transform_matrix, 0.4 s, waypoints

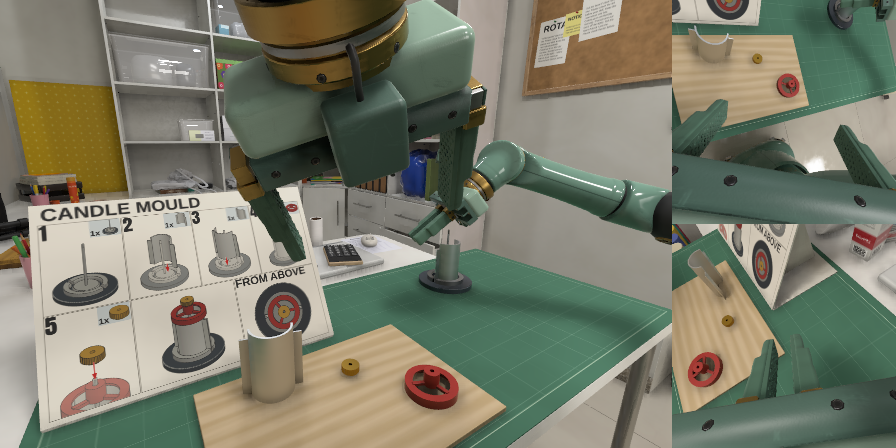R 601 -193 933, 36 67 -65, 88 -47 0, 15. L 385 130 1053, 35 -52 -77, -51 -80 31, 110. Camera 213 289 1105, 78 -58 -24, -59 -80 0
right matrix: 0.309 0.881 0.359 0.601 0.573 -0.473 0.669 -0.193 0.759 -0.001 -0.651 0.933; gripper: 0.015
left matrix: 0.782 -0.513 0.354 0.385 -0.288 -0.801 -0.524 0.130 0.552 0.308 -0.775 1.053; gripper: 0.110

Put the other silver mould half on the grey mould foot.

right matrix: 0.191 0.953 0.234 0.577 0.624 -0.302 0.720 -0.047 0.758 0.009 -0.653 0.921
left matrix: 0.782 -0.513 0.354 0.385 -0.288 -0.801 -0.525 0.130 0.553 0.308 -0.774 1.053
